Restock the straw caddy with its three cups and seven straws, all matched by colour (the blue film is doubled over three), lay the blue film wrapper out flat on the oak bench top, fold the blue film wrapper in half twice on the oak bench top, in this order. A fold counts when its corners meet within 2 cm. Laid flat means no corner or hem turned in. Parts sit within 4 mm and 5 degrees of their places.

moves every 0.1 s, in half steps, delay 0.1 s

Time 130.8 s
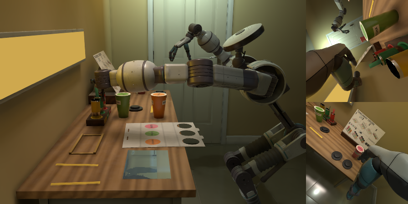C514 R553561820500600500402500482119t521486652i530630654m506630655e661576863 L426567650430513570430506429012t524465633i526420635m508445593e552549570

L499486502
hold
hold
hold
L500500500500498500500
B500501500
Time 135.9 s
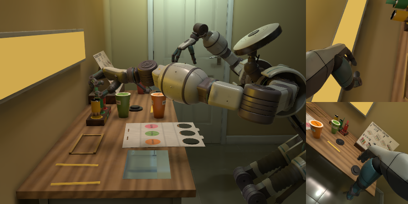C514 R555561764500600500401500483119t521486652i530630654m506630655e663576806 L438564548426558465565549442012t524465633i526420635m508445593e584560481

L506494449516452482500e475472522
L505494447517452480500e470472526
L505496447516452479500e470476526
L505494447516452479500e468472529
L503494446516452479500e465472533
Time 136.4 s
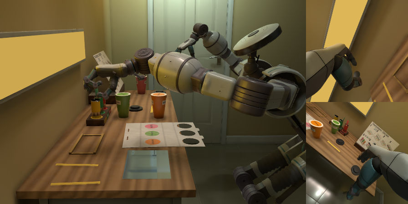C514 R555561764500600500401500483119t521486652i530630654m506630655e663575806 L441564533457575450590540483012t524465633i526420635m508445593e577553487

L505494444514450481500e463472536
L505498444516450482500
L506504442517450485500
L506512438517450487500
L505524435517450492500
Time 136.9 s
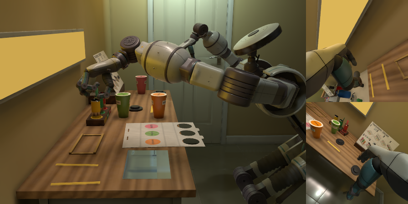C514 R555561764500600500401500483119t521486652i530630654m506630655e663575806 L445565517494588453592523531012t524465633i526420635m508445593e569549495

L506536433518450495500e478502519
L510548431517450499500e490508508
L511554429516450505500
L513564430515450510500
L515574431513450513500
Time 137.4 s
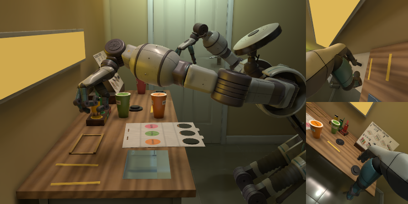C514 R555561764500600500401500483119t521486652i530630654m506630655e663575806 L448577500513595471568513572012t524465633i526420635m508445593e566554496

L515576431513450513500
L516576430515450514500e505532489
L516576432514452516500e509532486
L518576433512452515500e510534488
L516578441512452515500e505534492
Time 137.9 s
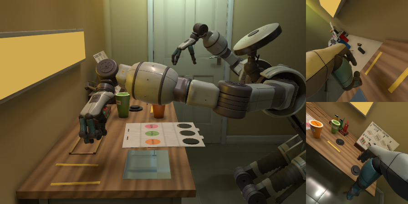C514 R555561764500600500401500483119t521486652i530630654m506630655e662576806 L452598482509599491527507596012t524465633i526420635m508445593e567563493

L513574454510456514500
L507558474507466511500
L504538490504478509500
L501518498
L500504500500498500500
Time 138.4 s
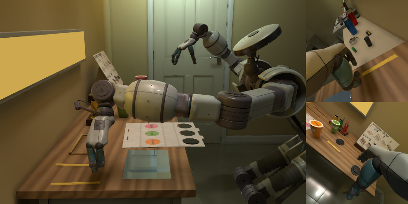C514 R555561764500600500401500483119t521486652i530630654m506630655e662576806 L454614474500600500495500600012t524465633i526420635m508445593e568570492

L500498500
hold
hold
hold
L496512502
L491528504
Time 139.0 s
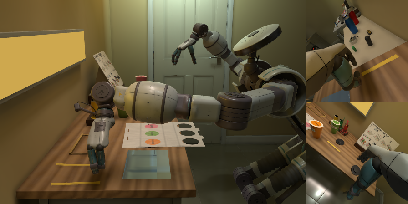C514 R555561764500600500401500483119t521486652i530630654m506630655e662576806 L454614474500600500495500600012t524465633i526420635m508445593e567570492

L487550506
L488560504
L494550501e498514503
L500530500
L502510501
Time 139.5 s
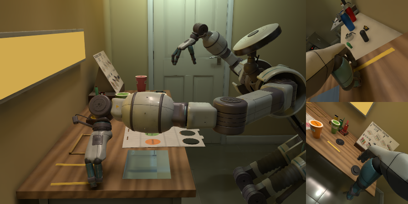C514 R555561764500600500401500483119t521486652i530630654m506630655e663575806 L452626475500600500495500600012t524465633i526420635m508445593e566574494

hold
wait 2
L500502500
Li499499501
L500504500t500498500i500501501
L500504500500502500500t500495500i500504501
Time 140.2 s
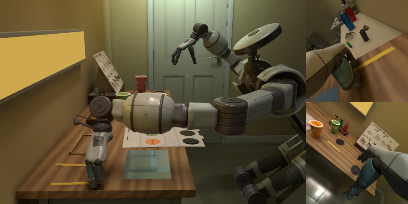C514 R555561764500600500401500483119t521486652i530630654m506630655e663575806 L452627475500600500495500600012t524465633i526420635m508445593e566575494

hold
L500504500500500500500i500505500
Lt500498500i500505500
Lt500498500
Lt500498500i500504501
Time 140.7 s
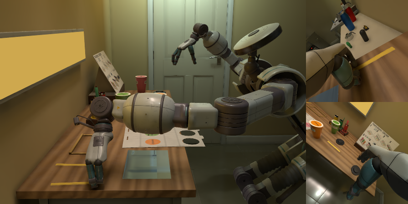C514 R555561764500600500401500483119t521486652i530630654m506630655e663575806 L452627475500600500495500600003t524459633i527426635m508445593e566575494

Lt500497500i500504501
Lt500496500i500504501
Lt500496500i500505500
Lt500500499i500501500
Lt501498498i501503498m500500498
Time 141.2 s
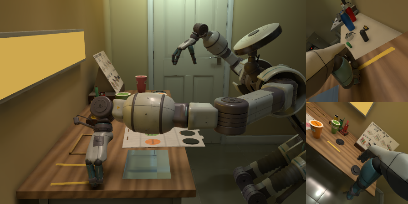C514 R555561764500600500401500483119t521486652i530630654m506630655e663575806 L452627475500600500495500600000t524456634i527431635m508445593e566575494

Lt501497498m500501496
hold
L498504499m500500496
Li500503499m500500496
hold
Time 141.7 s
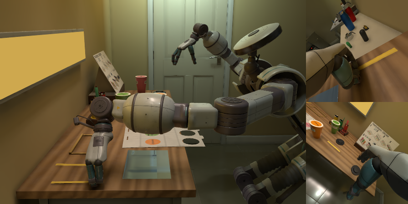C514 R555561764500600500401500483119t521486652i530630654m506630655e663575806 L452627475500600500495500600000t524457633i528431635m508446588e566575494

L500502500m500500496
L499488502
L499468506498504499500m500500496
L493442526494514494500
L487428551490526489500t500496498m500499498
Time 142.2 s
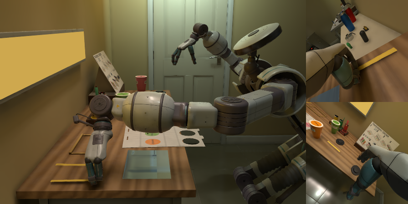C514 R555561764500600500401500483119t521486652i530630654m506630655e663575806 L451622476501600499498501600000t524457633i527431635m508446583e565573494

L479434574488538485500
L477452585486544482500e483468520
L476462587484546480500e484468521
L478462588483548482500e483474520
L480462589483548482500e482476522
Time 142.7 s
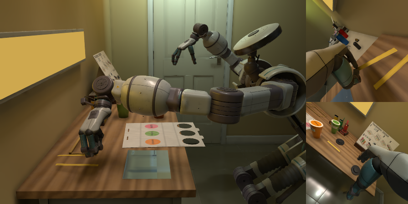C514 R555561764500600500401500483119t521486652i530630654m506630655e663575806 L447608496512598483536512593000t524457633i527431635m508445581e561565500

L480462589484546480500e482476524
L479460590486546482500e477472528
L480462589486546482500e481476526
L480462589486548482500e484474525
L481464587486548482500e483472527
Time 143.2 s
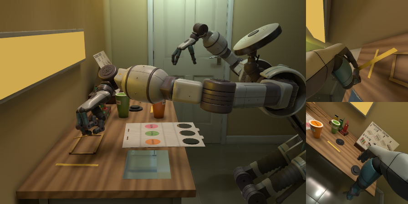C514 R555561764500600500401500483119t521486652i530630654m506630655e663575806 L442597519516591461574515566000t524457633i527431635m508445581e556558507

L481462587485546483500e482474529
L481462587485546483500e485472531
L480462592485548483500e483472532
L483460591482548487500e487472528
L485462592482548491500e491478522
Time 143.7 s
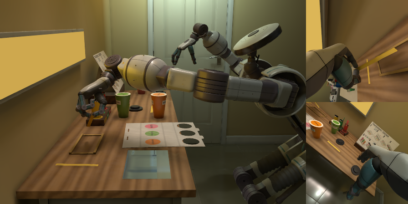C514 R555561764500600500401500483119t521486652i530630654m506630655e663575806 L436586543508581442597508525000t524457633i527431635m508445581e551550515

L485462592482548496500e492478521
L484458594483548501500e494478517
L485460592482548505500e498482511
L486460593482550510500e500482507
L487462589481548512500
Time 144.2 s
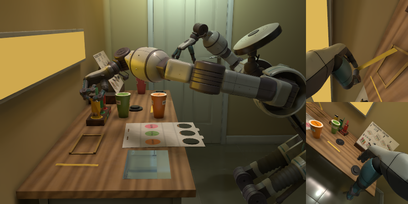C514 R555561764500600500401500483119t521486652i530630654m506630655e663575806 L431574567479568430597508478000t524457633i527431635m508445581e550544519

L486462586482548514500
L486464586483548515500e505494496
L486464586483548515500e504494498
L486462583483548515500e504494498
L484462582485548517500e505494496
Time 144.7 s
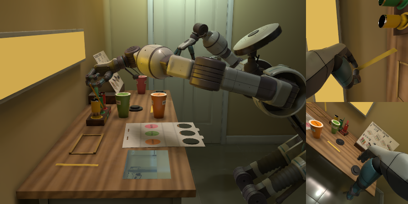C514 R555561764500600500401500483119t521486652i530630654m506630655e663576806 L427563592441551437577512437000t524457633i527431635m508445581e550542520

L484462582485550517500e500498500
L484464582483550515500e499500502
L482466581482548517500e497494508
L481464580482548517500e497488512
L482466578483550515500e499482513
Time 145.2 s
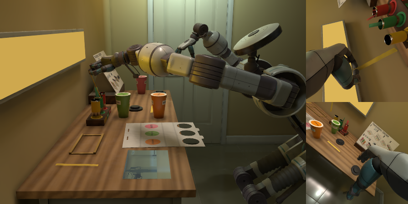C514 R555561764500600500401500483119t521486652i530630654m506630655e663576806 L421552616412531464540508409000t524457633i527431635m508445581e549540523

L484478568485548517500e498488511
L486494553489544517500e499488509
L488514530494534513500e499500502
L494522510497524508500e501512491
L496518500
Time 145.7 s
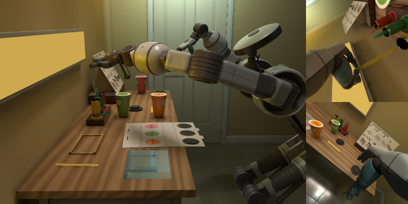C514 R555561764500600500401500483119t521486652i530630654m506630655e663576806 L418549632401515497503500400000t524457633i527431635m508445581e549538524

hold
L500500500500502500500
hold
hold
L503516502506500501500
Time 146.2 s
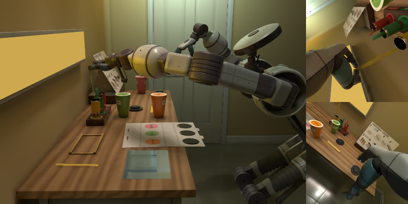C514 R555561764500600500401500483119t521486652i530630654m506630655e663576806 L418551632401514500500500400000t524457633i527431635m508445581e549538524

L507532504511498502500
L503548499509498501500
L499554497
L502570501
L502582501
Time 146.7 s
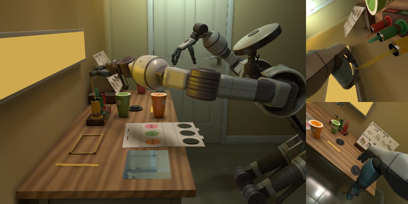C514 R555561764500600500401500483119t521486652i530630654m506630655e663576806 L419561632401514500500505400000t524457633i527431635m508445581e546558520

L500590500
L498588499
L500570500
L502546501
L502522501
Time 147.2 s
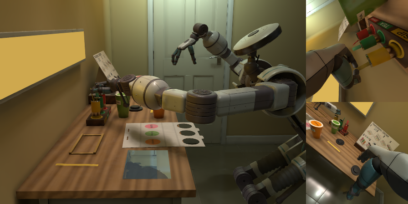C514 R555561764500600500401500483119t521486652i530630654m506630655e663576806 L418582632401514500500505400000t524457633i527431635m508445581e545576519

hold
hold
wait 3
L501500503
hold
hold
